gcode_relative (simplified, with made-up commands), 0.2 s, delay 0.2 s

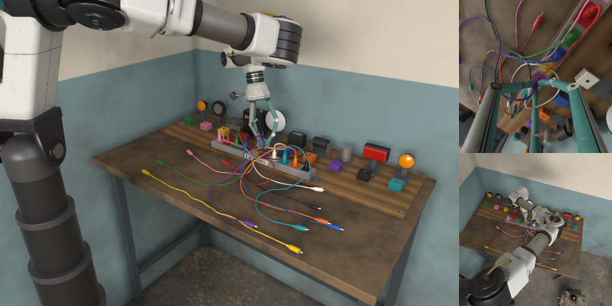R 510 -469 86, -25 -17 -95, 86 -49 -14, 7, tips 0 -9 198, 10 6 199, -8 4 198. Base. Camera -589 -516 608, 88 13 -46, 14 -99 -1

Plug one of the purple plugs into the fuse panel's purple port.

G91 G1 X-0.9 Y-2.7 Z-4.1 A0.0 B0.0 C0.0 S8.3
